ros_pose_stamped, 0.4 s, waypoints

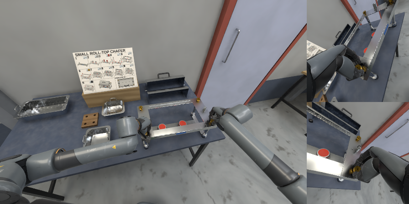R 591 -292 188, 1 1 -100, 100 1 1, 16, tips 15 29 123, 25 61 124, 6 62 124, -14 42 57. L 464 91 192, 0 1 -100, -95 32 0, 21, tips 19 -29 123, 25 -65 124, 6 -66 125, -13 -40 64. Base. Camera 127 9 777, 70 8 -71, 12 -99 0
right_pose: {position: {x: 0.5914, y: -0.2925, z: 0.1882}, orientation: {x: 0.703, y: 0.711, z: 0.008, w: 0.001}}
right_gripper: {position: 0.0158}
right_thumb: {thumb_x: 0.0152, thumb_y: 0.0293, thumb_z: 0.1231}
right_index: {index_x: 0.0248, index_y: 0.0613, index_z: 0.1242}
right_middle: {middle_x: 0.0056, middle_y: 0.0619, middle_z: 0.1244}
right_ring: {ring_x: -0.0135, ring_y: 0.0424, ring_z: 0.0567}
left_pose: {position: {x: 0.4638, y: 0.0910, z: 0.1918}, orientation: {x: -0.585, y: 0.811, z: 0.002, w: 0.003}}
left_gripper: {position: 0.0205}
left_thumb: {thumb_x: 0.0192, thumb_y: -0.0286, thumb_z: 0.1232}
left_index: {index_x: 0.0252, index_y: -0.0651, index_z: 0.1238}
left_middle: {middle_x: 0.0056, middle_y: -0.0661, middle_z: 0.1247}
left_ring: {ring_x: -0.0132, ring_y: -0.0402, ring_z: 0.0639}
base: {forward: 0.0000, left: 0.0000, turn_left: 0.000}

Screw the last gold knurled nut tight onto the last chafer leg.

right_pose: {position: {x: 0.5934, y: -0.2936, z: 0.1841}, orientation: {x: 0.704, y: 0.710, z: 0.006, w: 0.001}}
right_gripper: {position: 0.0005}
right_thumb: {thumb_x: 0.0204, thumb_y: 0.0576, thumb_z: 0.1127}
right_index: {index_x: 0.0238, index_y: 0.0496, index_z: 0.1201}
right_middle: {middle_x: 0.0056, middle_y: 0.0493, middle_z: 0.1189}
right_ring: {ring_x: -0.0133, ring_y: 0.0417, ring_z: 0.0573}
left_pose: {position: {x: 0.4658, y: 0.0912, z: 0.1895}, orientation: {x: -0.570, y: 0.822, z: 0.003, w: 0.002}}
left_gripper: {position: 0.0005}
left_thumb: {thumb_x: 0.0210, thumb_y: -0.0569, thumb_z: 0.1124}
left_index: {index_x: 0.0239, index_y: -0.0523, index_z: 0.1205}
left_middle: {middle_x: 0.0056, middle_y: -0.0572, middle_z: 0.1201}
left_ring: {ring_x: -0.0132, ring_y: -0.0402, ring_z: 0.0629}
base: {forward: -0.0001, left: 0.0000, turn_left: 0.001}
